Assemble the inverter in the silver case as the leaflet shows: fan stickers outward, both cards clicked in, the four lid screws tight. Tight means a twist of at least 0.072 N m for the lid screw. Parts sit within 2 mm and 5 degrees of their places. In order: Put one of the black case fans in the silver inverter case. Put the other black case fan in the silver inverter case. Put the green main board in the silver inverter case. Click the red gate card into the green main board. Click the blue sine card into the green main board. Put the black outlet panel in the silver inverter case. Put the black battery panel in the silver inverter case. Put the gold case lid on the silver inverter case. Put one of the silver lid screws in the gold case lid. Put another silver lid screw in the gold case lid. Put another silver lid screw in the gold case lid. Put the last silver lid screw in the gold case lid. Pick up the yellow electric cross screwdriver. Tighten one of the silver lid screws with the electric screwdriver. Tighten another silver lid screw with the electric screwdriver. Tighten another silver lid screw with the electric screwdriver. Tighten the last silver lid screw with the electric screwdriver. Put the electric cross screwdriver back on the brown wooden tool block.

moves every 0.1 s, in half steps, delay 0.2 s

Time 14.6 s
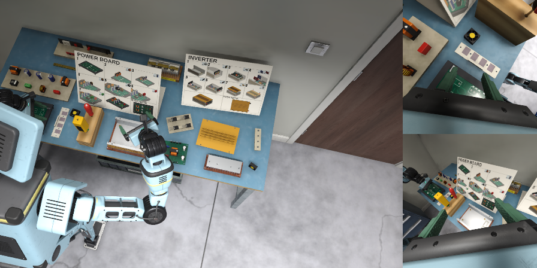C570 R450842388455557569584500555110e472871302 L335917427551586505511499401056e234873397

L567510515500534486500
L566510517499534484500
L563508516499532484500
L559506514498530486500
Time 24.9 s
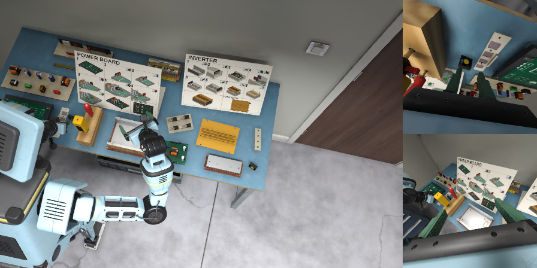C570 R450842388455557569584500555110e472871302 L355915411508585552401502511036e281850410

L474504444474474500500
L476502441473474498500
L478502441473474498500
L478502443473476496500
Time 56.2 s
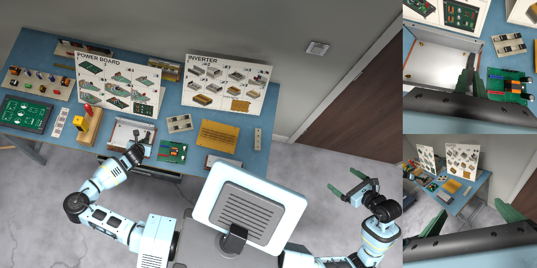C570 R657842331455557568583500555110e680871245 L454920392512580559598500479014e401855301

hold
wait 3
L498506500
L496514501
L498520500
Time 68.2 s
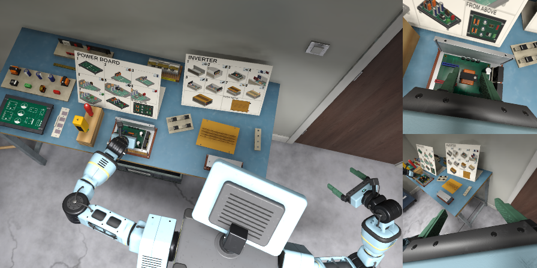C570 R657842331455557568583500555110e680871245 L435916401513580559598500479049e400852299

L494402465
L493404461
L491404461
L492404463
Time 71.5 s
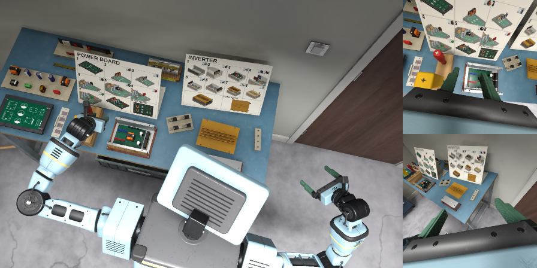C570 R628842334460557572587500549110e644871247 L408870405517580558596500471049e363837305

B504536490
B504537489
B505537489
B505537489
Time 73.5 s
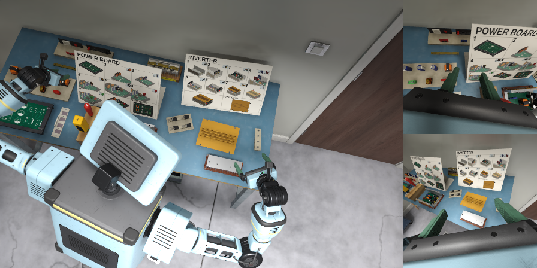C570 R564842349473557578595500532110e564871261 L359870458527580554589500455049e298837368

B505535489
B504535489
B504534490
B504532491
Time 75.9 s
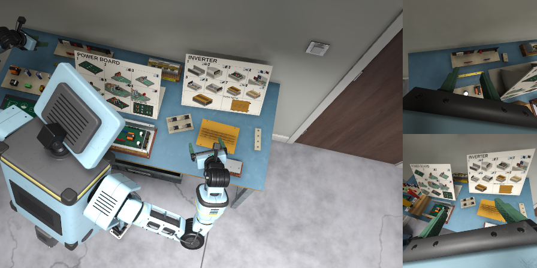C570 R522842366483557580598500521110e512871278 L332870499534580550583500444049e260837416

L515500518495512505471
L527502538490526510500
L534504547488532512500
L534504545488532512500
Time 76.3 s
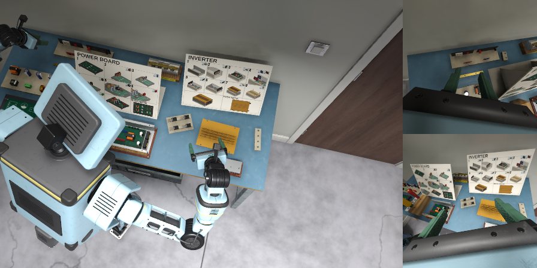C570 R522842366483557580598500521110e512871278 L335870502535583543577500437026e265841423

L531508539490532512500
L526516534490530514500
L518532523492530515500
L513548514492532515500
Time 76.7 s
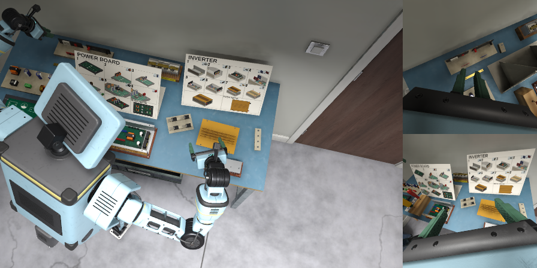C570 R522842366483557580598500521110e512871278 L342873511536589527560500420020e279849438

L506556509492532515500
L503558506495530517500
L503560506495530517500
L503560508495530517500
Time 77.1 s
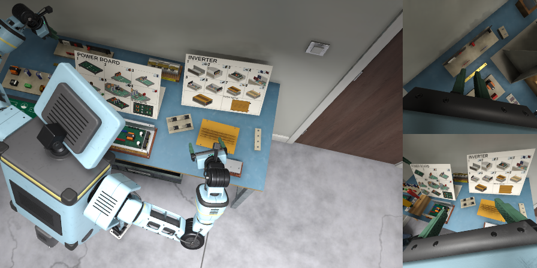C570 R522842366483557580598500521110e512871278 L344884513530595513539501408020e287853443

L503560508497532517500
L503558508499532516500
L501560508499532516500
L501558508499530518500
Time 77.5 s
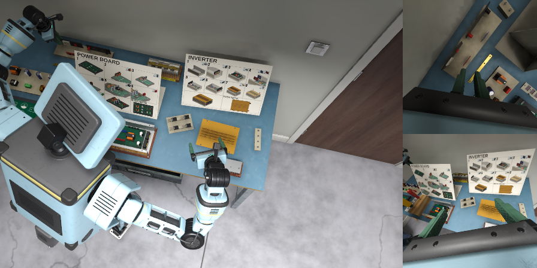C570 R522842366483557580598500521110e512871278 L345898515519598504515501401020e294857447

L502558510499530518500
L504558510501530518500
L503554508501530516500
L501548508500526514500
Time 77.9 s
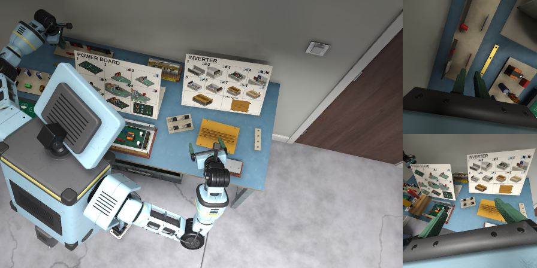C570 R522842366483557580598500521110e512871278 L345911517507600500491501400020e302860450

L501530506501514508500
hold
hold
L498498498500500500500
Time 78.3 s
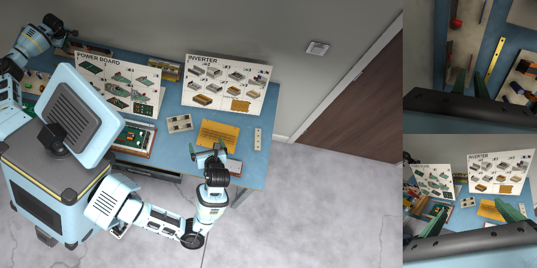C570 R522842366483557580598500521110e512871278 L345917518500600500479500402020e306862451

hold
L500500500
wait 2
L504524501
L508548501
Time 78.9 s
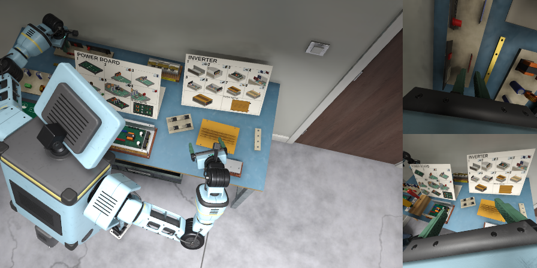C570 R522842366483557580598500521110e512871278 L345917517500600500479500402020e306862451

L506552501
L502542502
L500530500
L500520500
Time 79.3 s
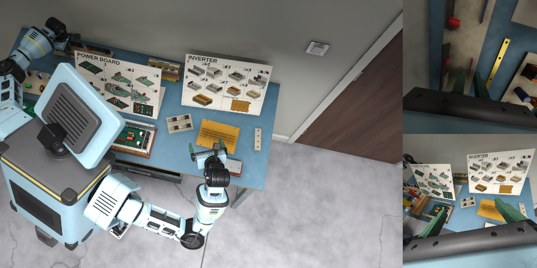C570 R522842366483557580598500521110e512871278 L346926518500600500479500402020e308866451

L500510500
L500504500
hold
hold
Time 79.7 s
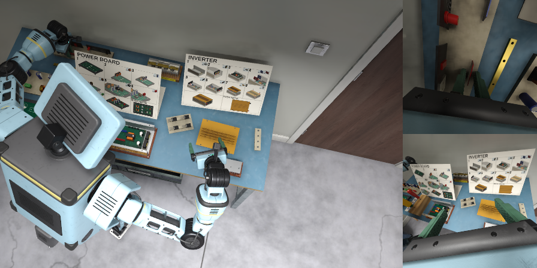C570 R522842366483557580598500521110e512871278 L346930518500600500479500402020e308867451

L500500500500500500480
hold
hold
hold
hold
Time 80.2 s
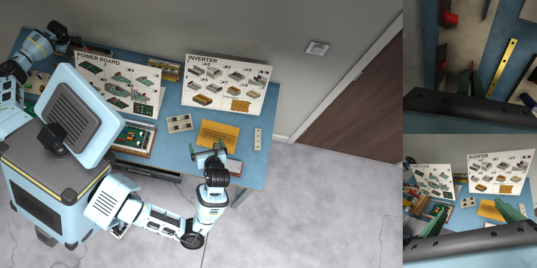C570 R522842366483557580598500521110e512871278 L346930518500600500479500402002e308867451

hold
L500496500
L500484500
L500466500
L500442500
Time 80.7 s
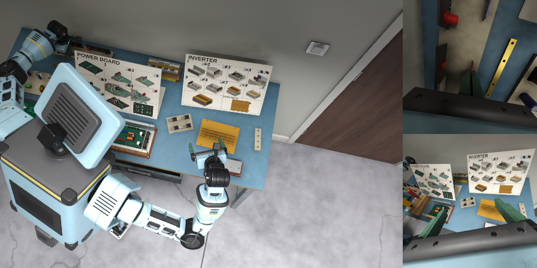C570 R522842366483557580598500521110e512871278 L346929518500600500479500402002e308866451

L500424500
L500412500
L500412498
L500422500
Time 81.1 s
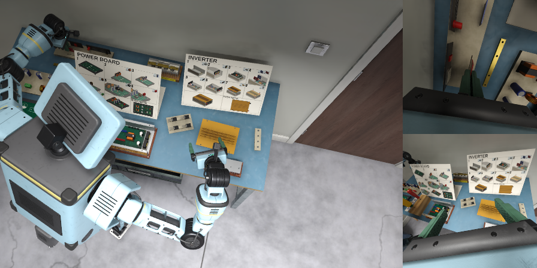C570 R522842366483557580598500521110e512871278 L346913518500600500479500402002e306861452

L498442500
L500468500
L500488500500500502500
hold
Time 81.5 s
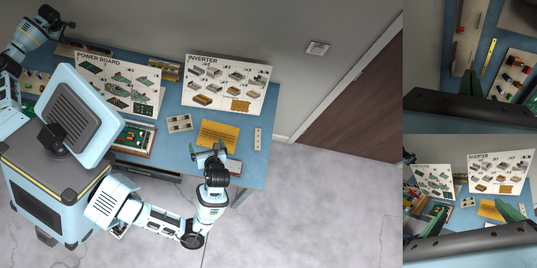C570 R522842366483557580598500521110e512871278 L346900518500600500479500402002e306856452

hold
hold
B498498502
B494494505
L500500498 B490489508
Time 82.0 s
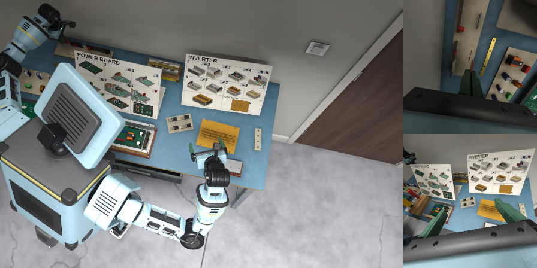C570 R522842366483557580598500521110e512871278 L346900517499600500479500402002e306855452

B486484512
B482480515
B478476518
B475473521
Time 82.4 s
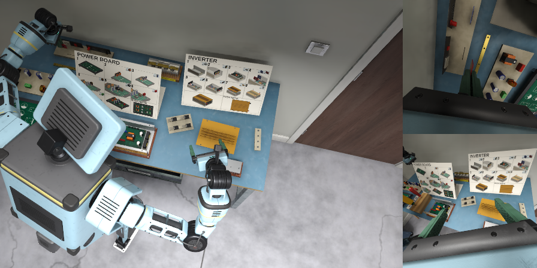C570 R523842363480557580597500524110e516871274 L342900508499600500483500402002e304856441

B473470523
B471467525
B469465527
B467463528
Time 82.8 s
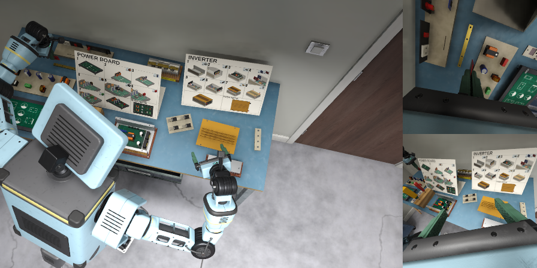C570 R525842356475557578595500531110e525871267 L334900488500600500490500401002e301856419

B467463528
B467462528
B467462529
B467463528
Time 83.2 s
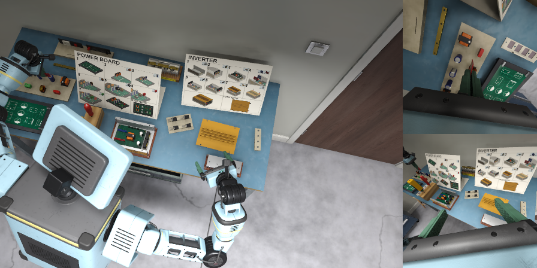C570 R529842347468557576592500539110e536871259 L327900462500600500498500400002e300856391

B468465527
B470466526
B472468524
B475472521
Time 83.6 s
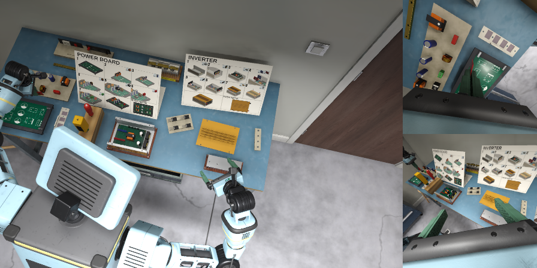C570 R533842339462557573588500547110e547871252 L322900437500600500507500400002e301856363

B478476519
B481479517
B484483514
B488487509
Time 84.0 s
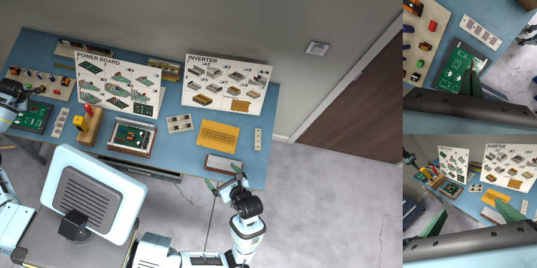C570 R536842334457557570585500552110e556871248 L320900419499600500513500401002e304856344

B492492506
B497496503
hold
hold
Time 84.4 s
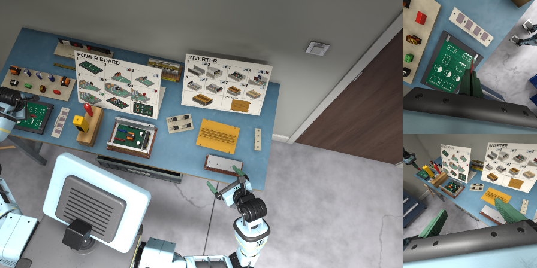C570 R538842332456557569584500554110e559871246 L319900412499600500515500401002e305856337

hold
hold
L530484507505502495500
L562468518509504490500
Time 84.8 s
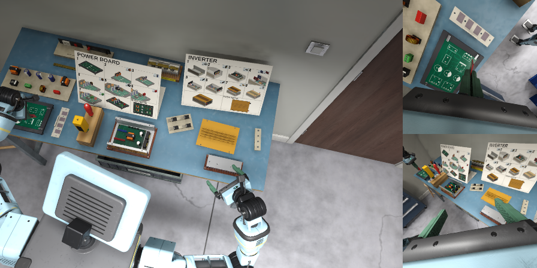C570 R537842333456557569584500554110e559871246 L319900413499600500515500401002e305856338

L583456522510506488500
L591452523512508486500
L593448525514508485500
L591450525514508485500
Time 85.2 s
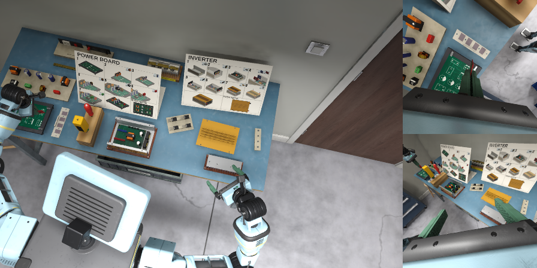C570 R537842333456557569584500554110e559871246 L336891417508599508511507401002e309854341

L594450527514508485500
L594450527514506485500
L595450524514506485500
L594454519512506488500
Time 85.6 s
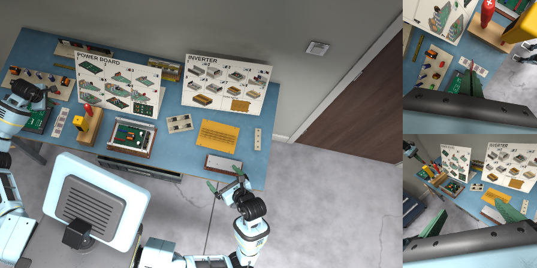C570 R537842333456557569584500554110e559871246 L356880423519597517507516402002e317852346

L597464508509504490500
L601476495505500495500
L600490481502494500500
L599498471498492502500
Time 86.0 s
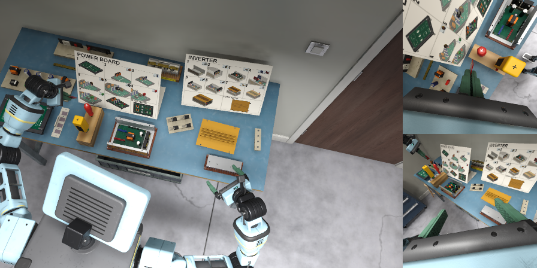C570 R537842333456557569584500554110e559871246 L377872425526594523505522403002e327850351

L596510466497494505500
L589524465495498505500
L575548461491504510500
L556570458490510512500
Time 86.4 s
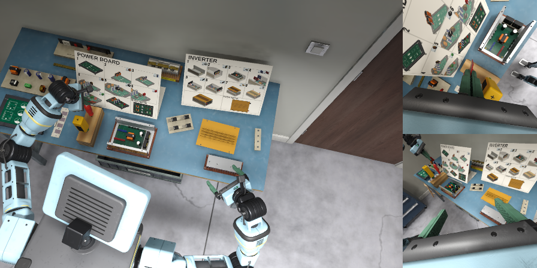C570 R537842333456557569584500554110e559871246 L399874418522595522509520402002e337851354

L543584456490516514500
L535590457488518514500
L535590457488518514500
L533588458490516514500
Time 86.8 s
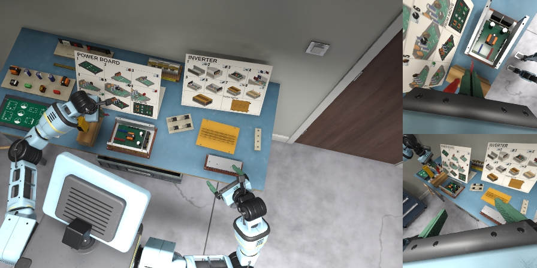C570 R537842333456557569584500554110e559871246 L409892409514598512497513401002e344857355

L533588458491516516500
L532584462490516514500
L527568469492514512500
L520552476493510509500
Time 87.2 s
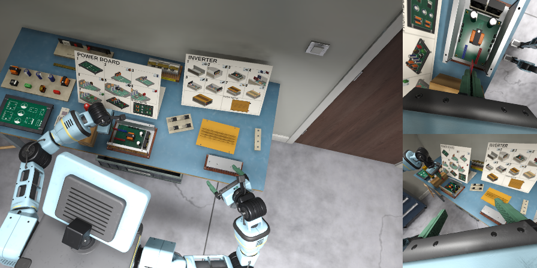C570 R537842333456557569584500554110e559871246 L417911400504600503484504401002e352864354

L510526488
L503510495498502500500
hold
L498500500
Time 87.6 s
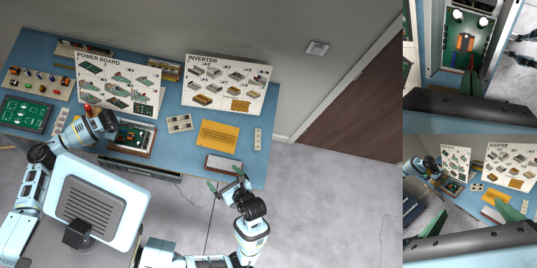C570 R537842333456557569584500554110e559871246 L420918397500600500479500402002e356867353

hold
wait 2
L502518500500500502500
L504534499498498502500
L504526499
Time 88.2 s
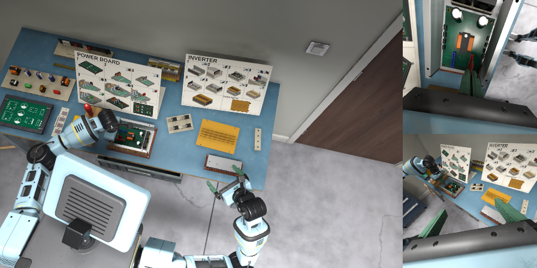C570 R537842333456557569584500554110e559871246 L420918397500600500479500402002e356868353

L502506500500500500500
hold
hold
hold
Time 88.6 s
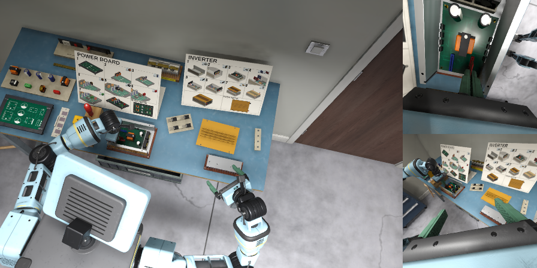C570 R537842333456557569584500554110e559871246 L420922397499600499479499402002e357869353

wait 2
L502504500
L502508500
L502510500
L502510500
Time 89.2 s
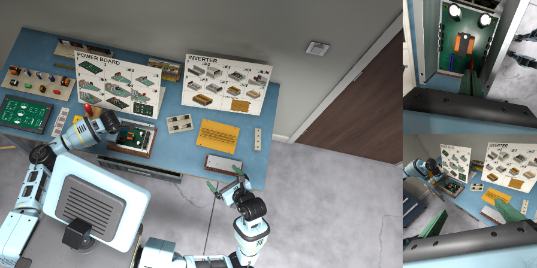C570 R537842333456557569584500554110e559871246 L420924397499600499479499402002e358869353

L500514500
L500518500
L500512500
hold
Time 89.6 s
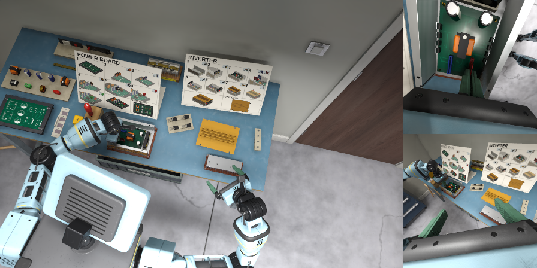C570 R537842332456557569584500554110e559871246 L420926397500600499479499402002e358870352

hold
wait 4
L500510500500500502515
L500510500500500502511
hold
